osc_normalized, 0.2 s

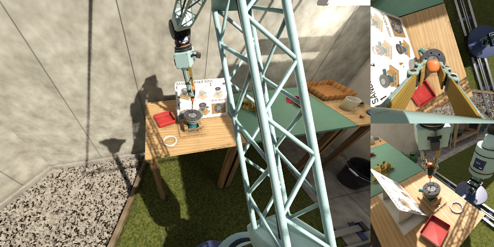R 851 5 315, -9 -18 -98, -90 44 0, 32. Base. Camera 62 194 778, 73 -14 -67, -19 -98 0

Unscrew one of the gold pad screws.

[0.012, -0.015, -0.025, 0.013, -0.005, 0.000, 0.75, 0.000, 0.000, 0.000]
